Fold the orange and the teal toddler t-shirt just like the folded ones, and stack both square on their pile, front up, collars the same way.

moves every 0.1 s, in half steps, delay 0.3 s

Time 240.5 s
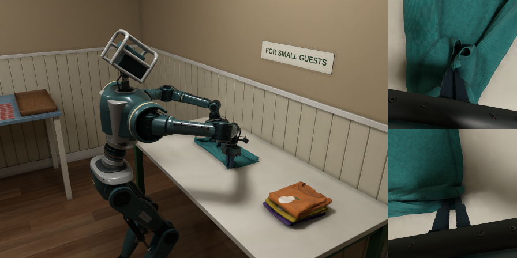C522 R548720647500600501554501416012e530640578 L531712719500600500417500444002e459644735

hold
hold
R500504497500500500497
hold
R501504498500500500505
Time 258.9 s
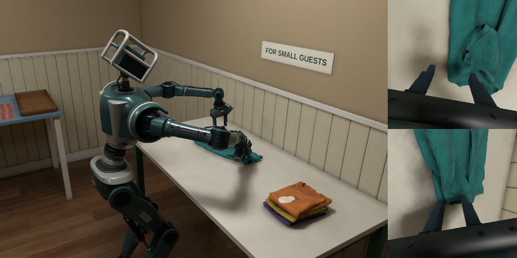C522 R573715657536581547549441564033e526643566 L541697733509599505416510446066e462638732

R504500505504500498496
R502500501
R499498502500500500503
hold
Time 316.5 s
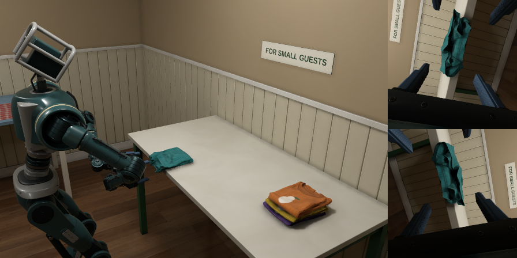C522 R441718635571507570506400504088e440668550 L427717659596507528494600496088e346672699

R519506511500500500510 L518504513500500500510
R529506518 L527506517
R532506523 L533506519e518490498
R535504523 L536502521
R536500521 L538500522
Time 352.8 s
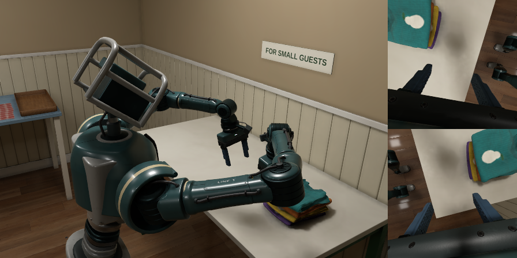C522 R570658504505597524584483551078e552604417 L544657547524597494415517450078e466607587

hold
hold
hold
hold
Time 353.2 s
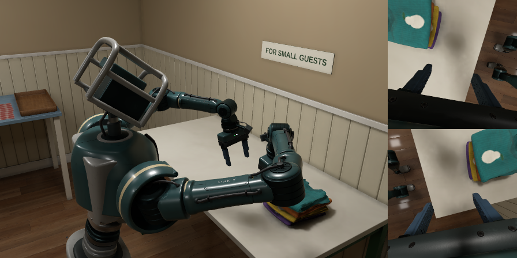C522 R570658504505597524584483551078e552604417 L544657547523597494415517450078e466607587

hold
hold
hold
hold
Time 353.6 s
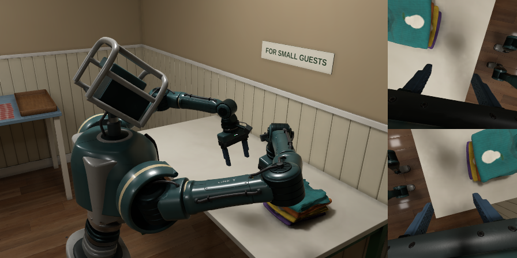C522 R569658504505597524584483551078e552604417 L544657547523597494415517450078e466607587

hold
hold
hold
hold
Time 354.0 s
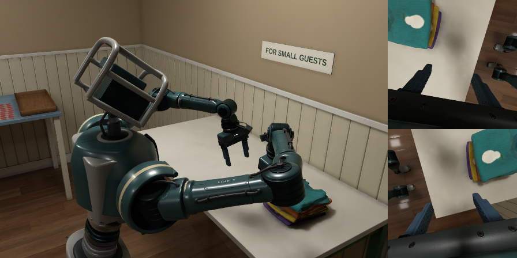C522 R569658504505597524584483551078e552604417 L544657547523597494415517450078e466607587

done
